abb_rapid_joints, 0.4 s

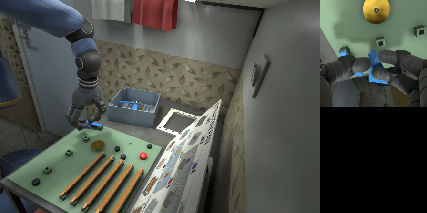R joints 24 131 -42 125 -60 32 -80, 330 -687 80, -6 14 -99, -99 -14 4, 5, tips 0 -16 159, 15 15 161, -15 8 159. Torso joints 533. Base. Camera 142 -1279 521, 60 62 -50, 76 -65 11
MoveAbsJ [23.8,131.1,-42.4,124.6,-59.8,31.9,-80.5], vmax, fine, tool0;
g_MoveTo 4.7;
Set_thumb [0.0,-15.8,158.6];
Set_index [15.2,15.2,160.7];
Set_middle [-15.2,7.6,158.9];
Set_torso [533.1];
Set_base [0.0,0.0,0.0];

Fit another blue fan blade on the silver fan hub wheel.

MoveAbsJ [20.8,129.1,-30.5,121.5,-63.3,35.1,-59.5], vmax, fine, tool0;
g_MoveTo 0.0;
Set_thumb [0.0,-13.2,156.9];
Set_index [15.2,10.2,158.4];
Set_middle [-15.2,8.2,159.0];
Set_base [0.1,0.0,0.0];
